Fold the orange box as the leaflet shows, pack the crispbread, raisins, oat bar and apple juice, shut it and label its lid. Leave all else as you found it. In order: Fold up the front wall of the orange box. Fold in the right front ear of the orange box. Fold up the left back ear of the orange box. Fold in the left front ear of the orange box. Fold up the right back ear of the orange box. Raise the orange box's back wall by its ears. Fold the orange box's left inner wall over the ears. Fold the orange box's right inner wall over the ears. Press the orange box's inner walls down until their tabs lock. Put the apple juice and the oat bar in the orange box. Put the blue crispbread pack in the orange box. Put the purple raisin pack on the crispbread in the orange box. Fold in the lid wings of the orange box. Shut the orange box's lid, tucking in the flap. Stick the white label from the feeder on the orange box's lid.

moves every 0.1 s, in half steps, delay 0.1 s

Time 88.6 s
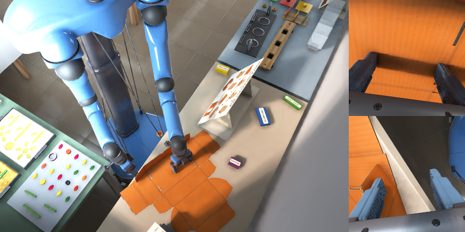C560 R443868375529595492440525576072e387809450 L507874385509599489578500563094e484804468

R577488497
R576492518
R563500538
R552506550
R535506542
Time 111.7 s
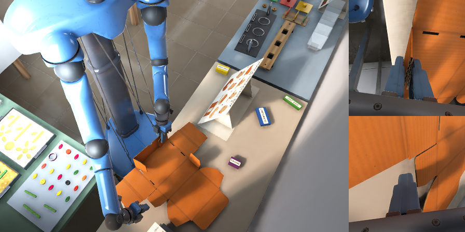C560 R464864330549576542553436555000e413794378 L479857414494594466574482436014e475812513

R522520518
R512480507 L500500500
R509454505
R514444511499500502500
R521450520495500504500 L499504502501500498500
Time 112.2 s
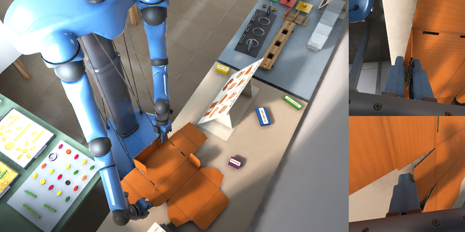C560 R470866334549577542553436556000e415796381 L479857414494594466574481436014e475812513

R527466528490500508500 L497512501503500495500
R530486535486500515500 L497522498505502491500
R532504540481500519500 L497528498505502489500
R536520545479500520500 L496530500506502487500
R539532547477500523500 L494530499506500487500
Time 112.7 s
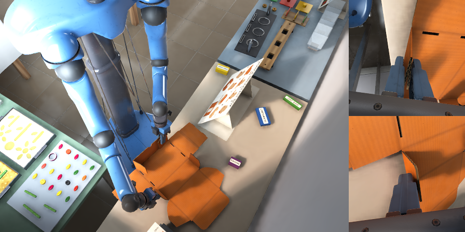C560 R477858341542584534558447561000e417802394 L478861414498595468573480435014e476812512

R537538546474500524500 L496522500503500490500
R536538541475500522500
R530538532481500519500
R521536520484500514500 L498504499502502501500
R510530511489500510500
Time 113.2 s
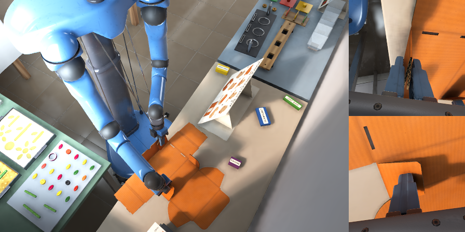C560 R487868353522597513567476570000e421805405 L477866414507595471572475435014e476812511

R502518504494500506500
R500508500
R500504500499500502500
hold
hold
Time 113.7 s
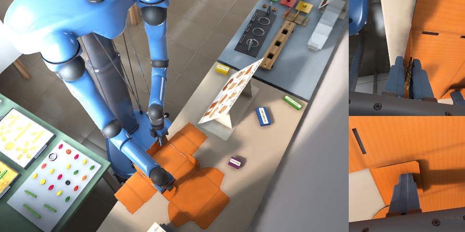C560 R489873355515599505568486572000e423805407 L477866414507595471572475435014e476812511

R498472499501498503540
R498442499499498506540
R498428499496498507540
R497432498498498508540
R490442489499500509533
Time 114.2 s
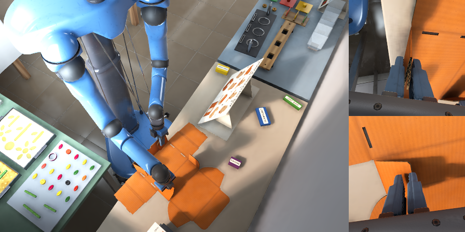C560 R488863355511599504568490573017e423805407 L477866414506595471572475435014e476812511

R482456480502500513500
R469472470502500515500
R464488464506500518500
R471512471510498518500
R484534481513498517500
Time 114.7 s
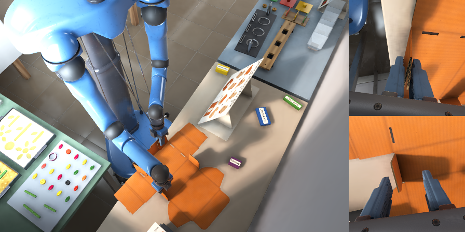C560 R482852349498600505569497573050e427803402 L477866414506595471572475435014e476812511

R492550490517498518500 L500504500
R498556496520500517500
R499552497518500513500
R499546497516500512500
R497536501514500508500
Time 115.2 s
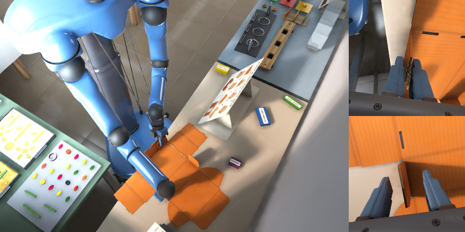C560 R480864346484597520568497573050e436794390 L477866414506595471572475435014e476812511

R499518502507500504500
R499506502
hold
R500500500500500500460
R500500500500500500460
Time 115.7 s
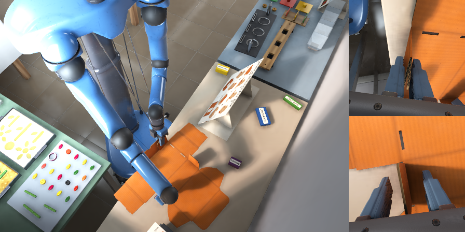C560 R480870346479594527568495573050e441787385 L477866414506595471572475435014e476812510

R500500500500500500460
hold
R500500500500500500462
hold
hold
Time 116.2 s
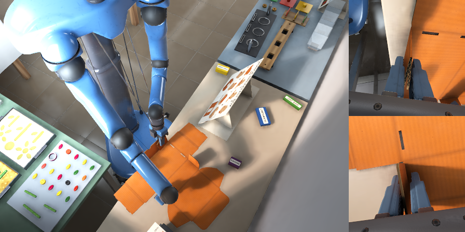C560 R480870346479594527568495573009e441787385 L477866414506595471572475435014e476812510

hold
hold
hold
R499500502494500491500
R495498504485500482500
R492498505480500476500
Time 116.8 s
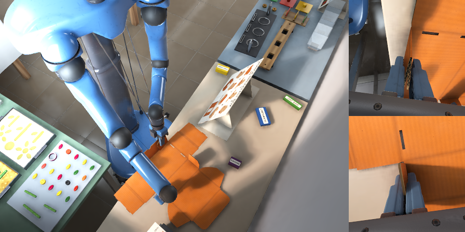C560 R479869346482596523568495573007e439790387 L477866414506596471572476435014e476812510

R491498506474500473500
R490498508472500469500
R490498508470500468500
R490498508469500467500
R489500510469500467500
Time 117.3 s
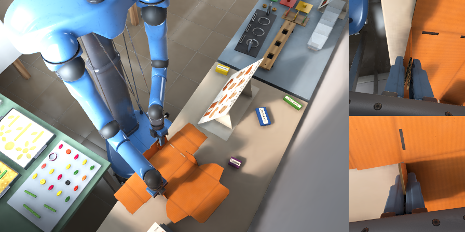C560 R477867348509600499566495575007e420806406 L477866414506595471572475435014e476812510

R488502509470500468500
R490504508476500474500
R492504505482500480500 L500504500502500501530
R495506504490500489500
R497506501
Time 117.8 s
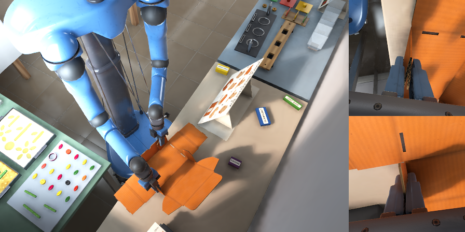C560 R475866350532592477565496576007e404812423 L477866414506595470572475435014e476812511

hold
L500502500
hold
L501492503
L500458512502498501500
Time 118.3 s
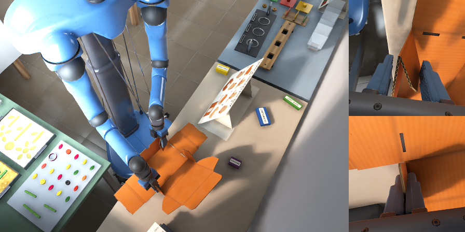C560 R475866350533591476565496576007e403812424 L477866414506596471572476435044e476812510

L504426516502490501500
L520434503505468508500
L541458483508444514500
L552472468510430518500
L555480463512424519500
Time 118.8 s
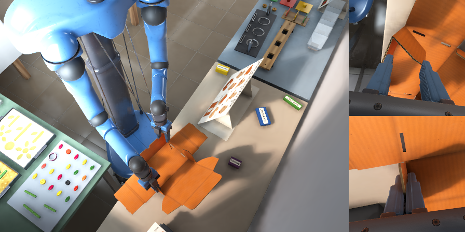C560 R475866350533591476565496576007e403812424 L482853414507597476587482453044e476812507

L556484466513422517500
L554486469511424516500
L548492475512432512500
L543498479514438508500
L539502482514440508500
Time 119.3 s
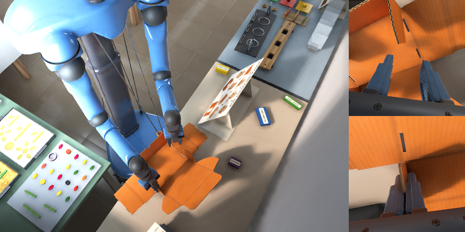C560 R475866350533591476565496576007e403812424 L496849406503600490598499521044e479811487

L537504485514442508500
L537504485514442508500
L534504486514446508500
L521502492509466505500
hold
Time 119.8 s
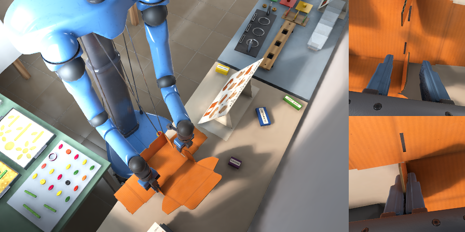C560 R475866350533591476565496576007e403812424 L508850401495600505570500572044e486806474

L500498500
hold
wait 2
L499500497
hold
L499500497
